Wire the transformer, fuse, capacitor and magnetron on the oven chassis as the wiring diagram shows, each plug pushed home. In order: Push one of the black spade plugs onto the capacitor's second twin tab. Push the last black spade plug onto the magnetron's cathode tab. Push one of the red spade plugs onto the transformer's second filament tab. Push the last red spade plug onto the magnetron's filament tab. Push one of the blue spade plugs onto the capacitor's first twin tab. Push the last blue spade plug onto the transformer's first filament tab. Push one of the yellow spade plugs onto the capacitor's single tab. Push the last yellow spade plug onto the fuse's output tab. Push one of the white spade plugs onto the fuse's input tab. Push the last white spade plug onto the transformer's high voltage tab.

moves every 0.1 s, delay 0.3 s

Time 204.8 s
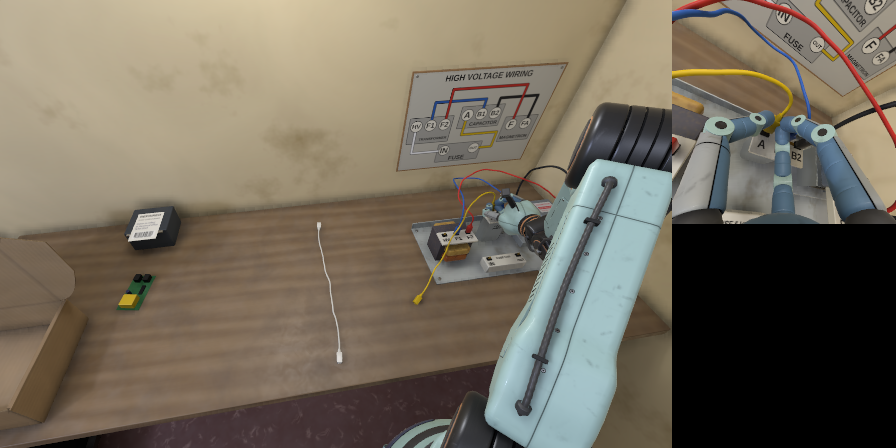C546 R615651412497539592599489508005t500479645i503502646m494501647e584553324 E467545

R501503501t500528483i466481464m538480461
R500504499t500531480i463479458m541479455
R500505496t500534477i461478451m543478448
Rt500535475i460477448m544477445
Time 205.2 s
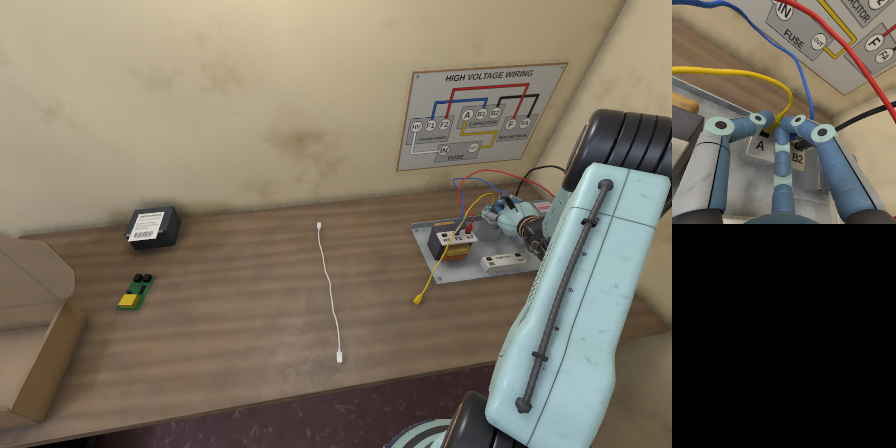C546 R616653414497539592599489508005t500479645i503502646m494501647e585554325 E467545

Rt500535476
hold
hold
hold
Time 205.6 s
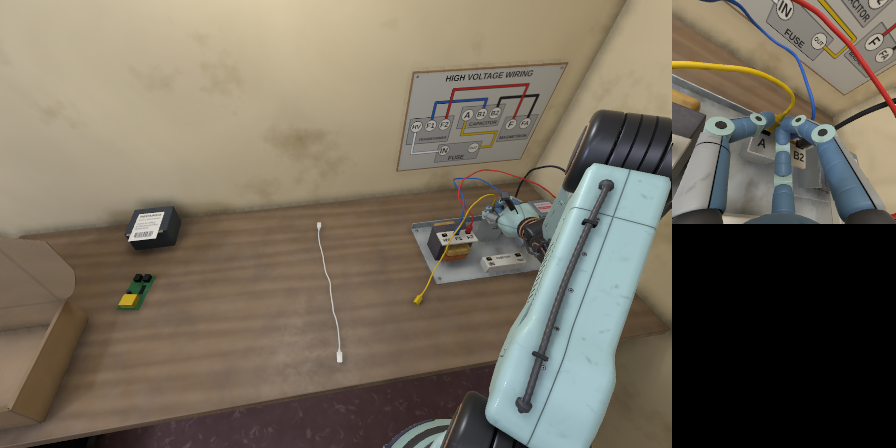C546 R616653413497538592599489508004t500480644i503502645m494502647e585554325 E467545

hold
hold
R500505499500502500500
R500506499500503500500
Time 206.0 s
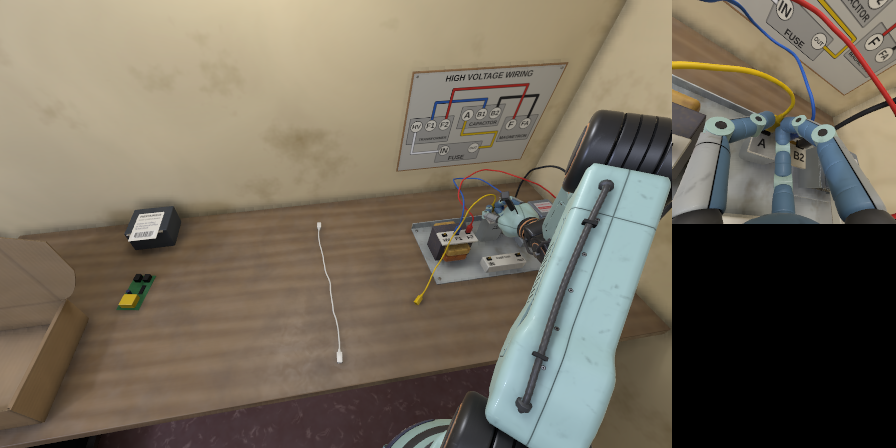C546 R616653413497538592599489508004t500480644i503502645m494502647e585554325 E467545

R500507499499503500500
R500509499498503500500
R500510500
R500511500499501500500
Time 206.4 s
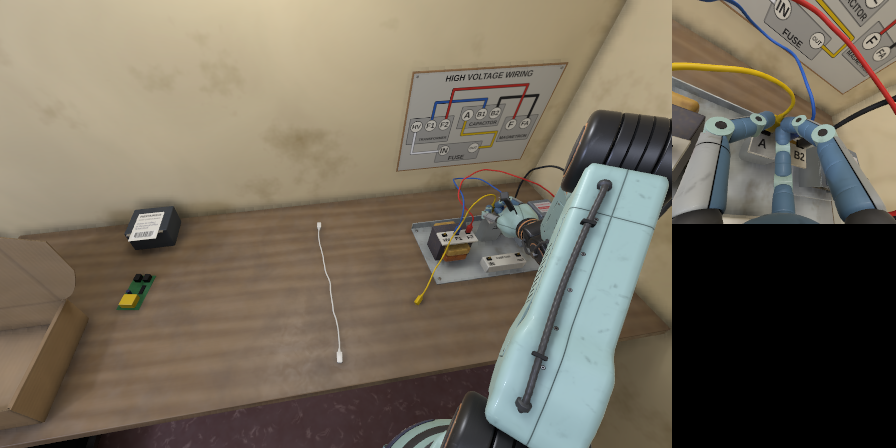C546 R616653413499537593599489505004t500480644i503502645m494502647e584554325 E467545

R501512501
R501512501
Rt500535476
R501513501
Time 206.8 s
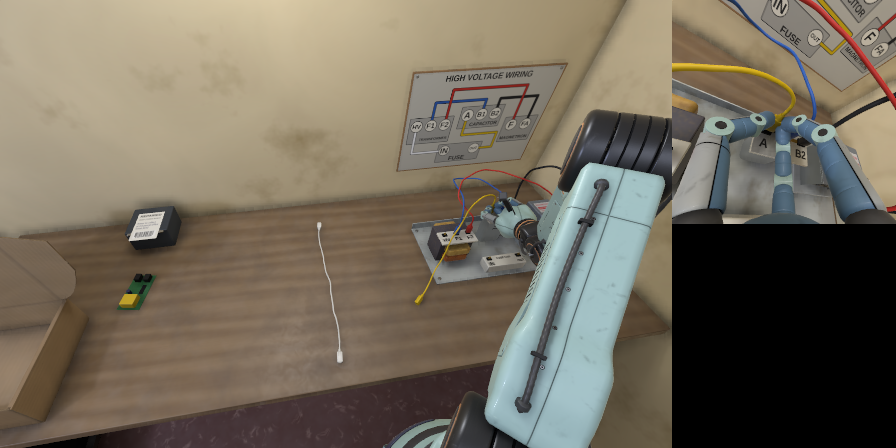C546 R616654413501537593599489503004t500480644i503502645m495502647e584555326 E467545

R501514501
hold
hold
R501513501
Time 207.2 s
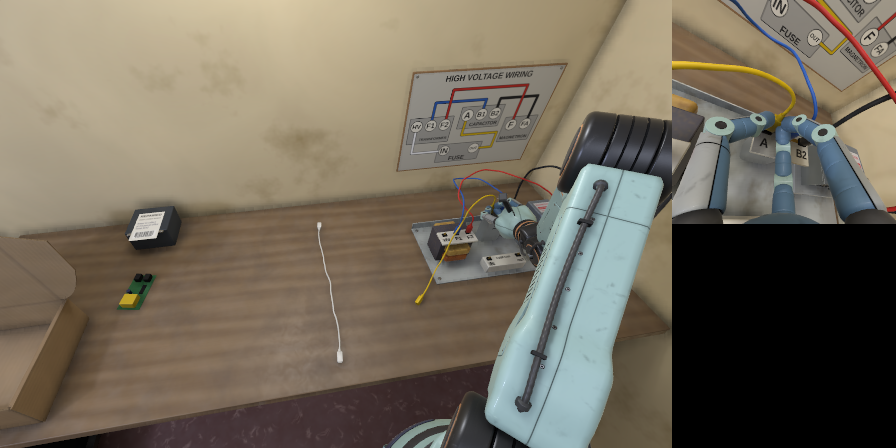C546 R616654413501537593599489503004t500480644i504502646m495502647e585555327 E467545

hold
hold
Rm542476446
hold
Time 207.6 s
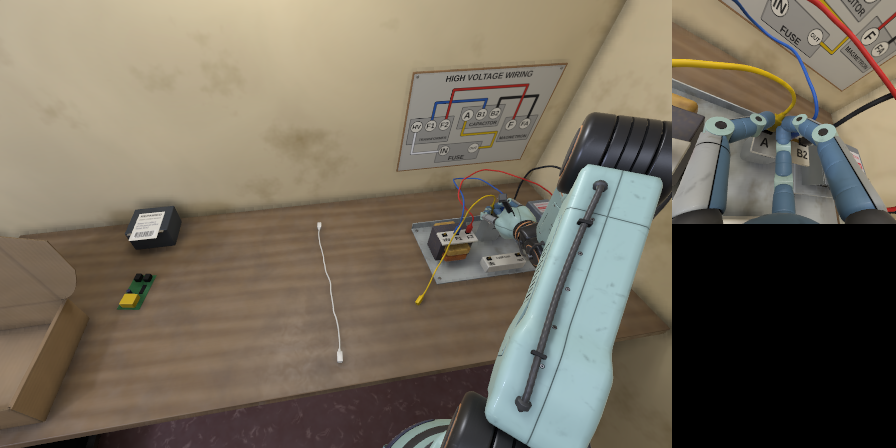C546 R616654413501537593599490503004t500480644i504502646m496502646e585556327 E467545

hold
hold
hold
hold
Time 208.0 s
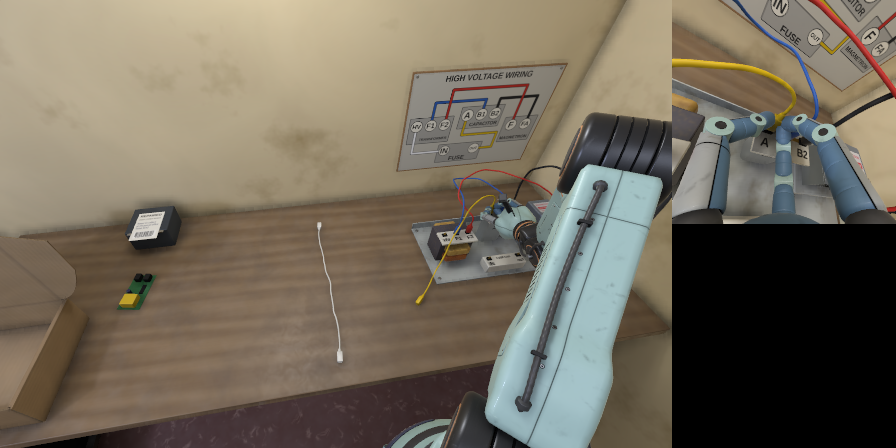C546 R616654413501537593599490503004t500480644i504502646m496502646e585556327 E467545

hold
hold
hold
hold
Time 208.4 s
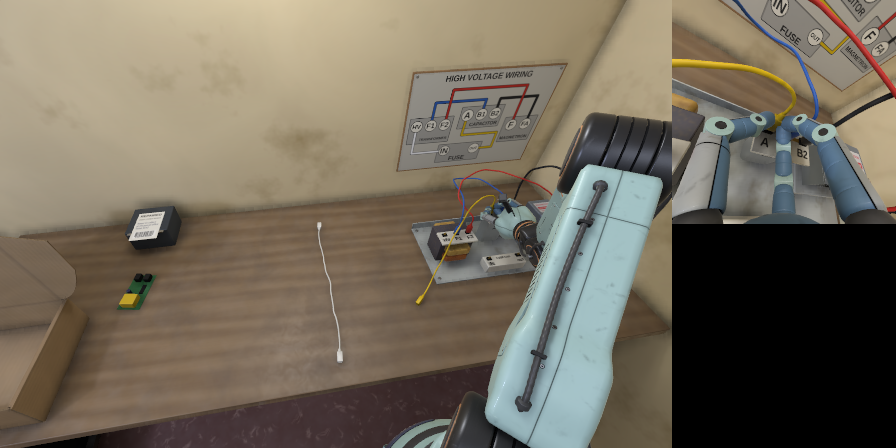C546 R616654413501537593599490503004t500480644i504502646m496502646e585556327 E467545

hold
hold
hold
hold
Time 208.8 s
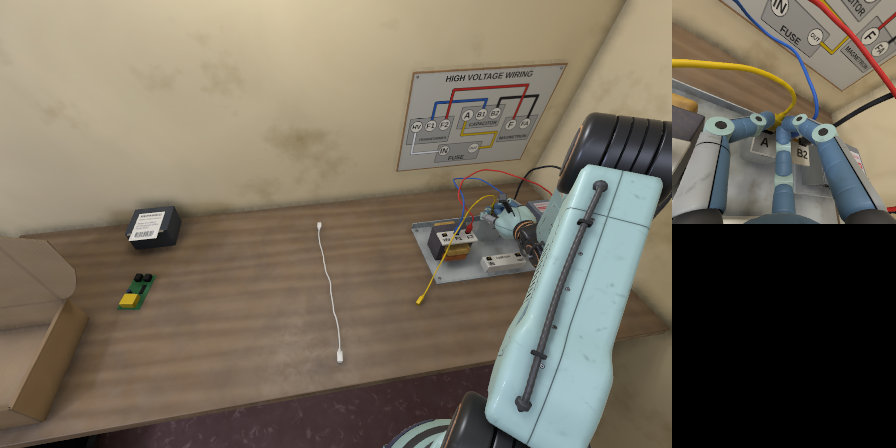C546 R616654413501537593599490503004t500480644i504502646m496502646e585556327 E467545

hold
hold
hold
hold
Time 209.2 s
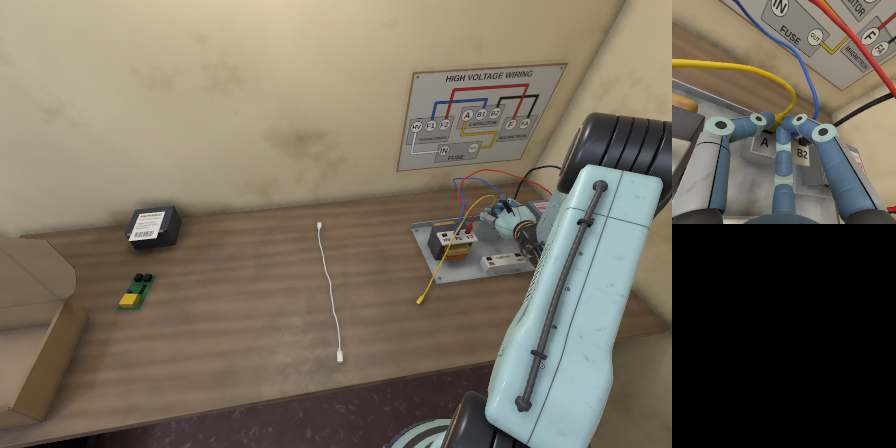C546 R616654413501537593599490503004t500480644i504502646m496502646e585556327 E467545

hold
hold
R501513501
R501513501497501499500
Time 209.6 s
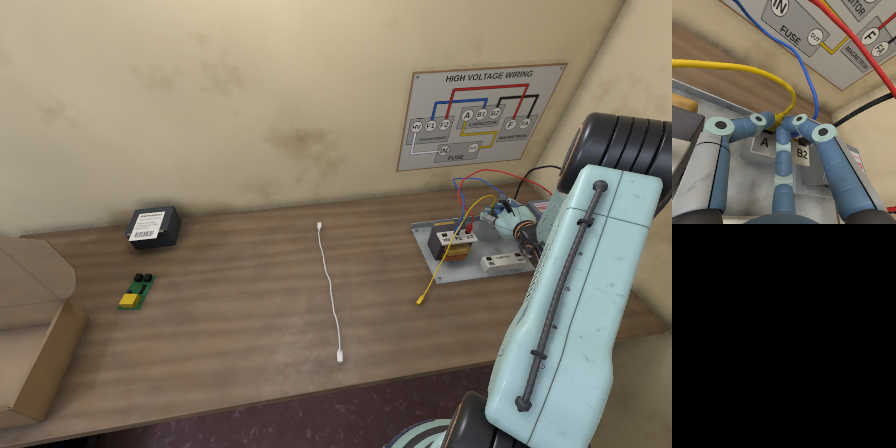C546 R616654413501537593599490503004t500480644i504502646m496502646e585556327 E467545

R501514501
R501514501498502499500
R501514501
R501512502
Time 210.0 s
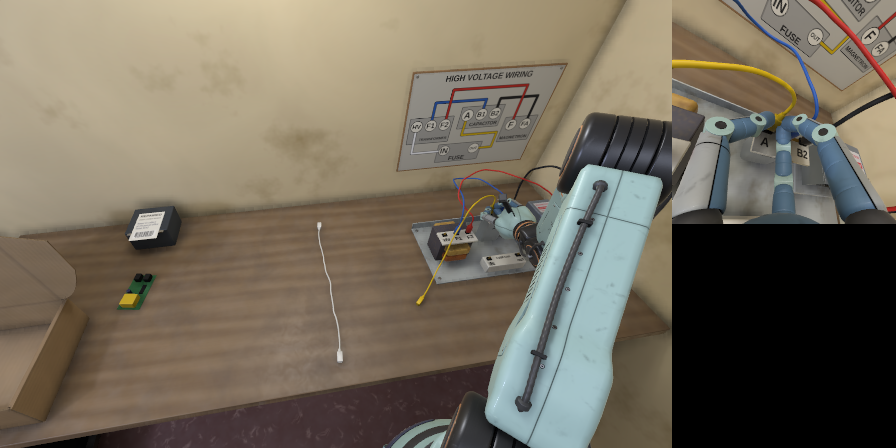C546 R616654413502537593599489502004t500480644i504502646m496502646e584555327 E467545

R501512502498500500500
hold
hold
hold
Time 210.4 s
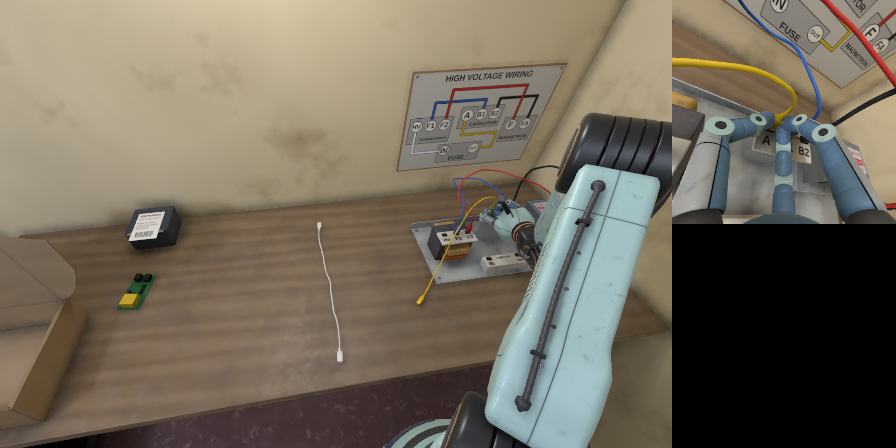C546 R616655413503537593599489501004t500480644i504502646m496502646e585556327 E467545

R501508502
R501504501499500500500
R500501501500500500500
R500499500
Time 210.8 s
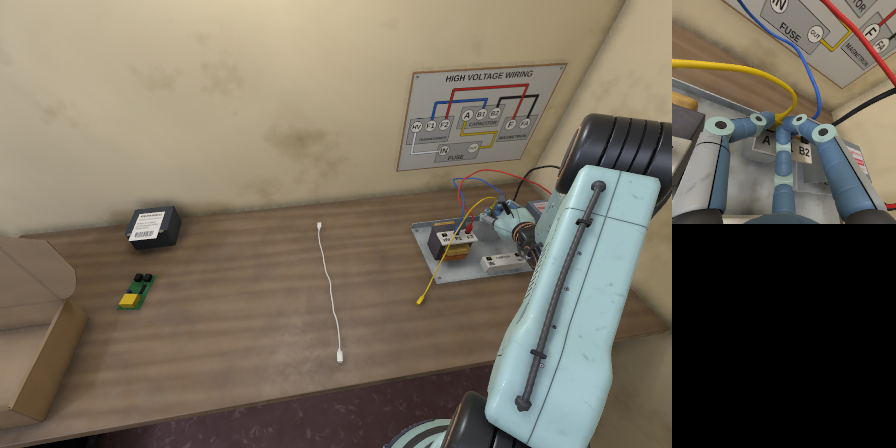C546 R616655413502537593599490501004t500480644i504502646m495502646e584556327 E467545

R500498500500500500500
Rt500533478i461477452m542477449
hold
Rt500535476i460476448m543476445
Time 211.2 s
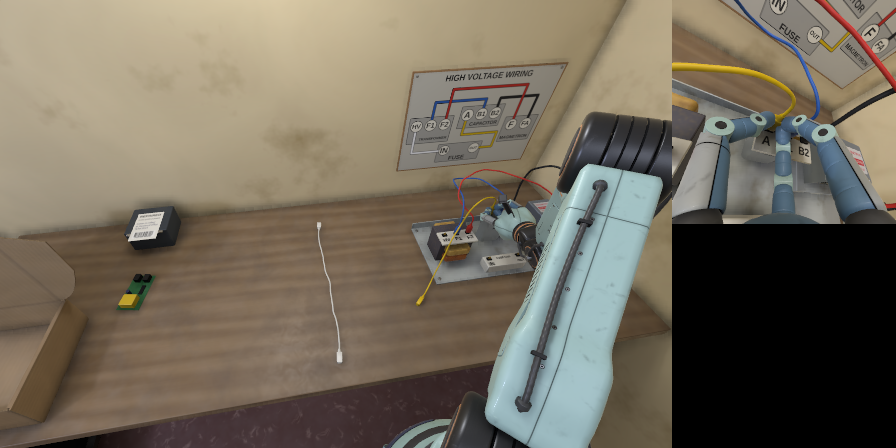C546 R615655412502537593600491501004t500480644i503502645m495502647e584555326 E467545

Rt500519489i470482470m534482467
Rt500484499i504502501m499502499
Rt500478499m499502500
Rt500478498
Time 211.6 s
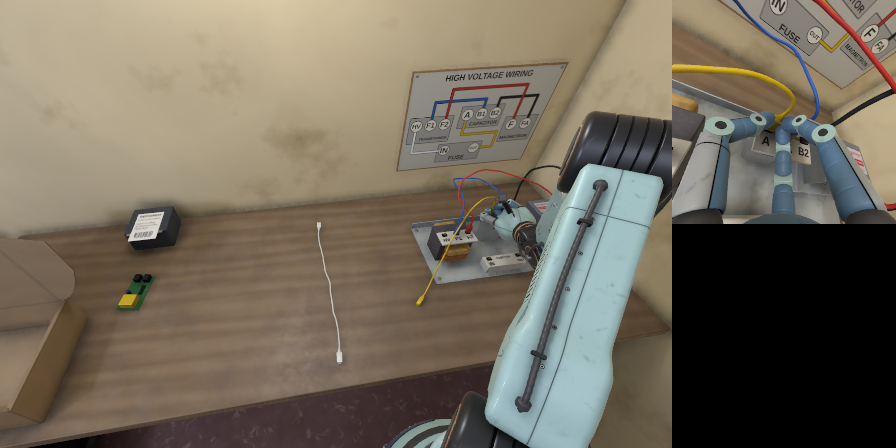C546 R615655412502537593600491502004t500480644i503502645m495502647e584555326 E467545

Rt500490501
Rt500503502
Rt500508503m501500499
hold
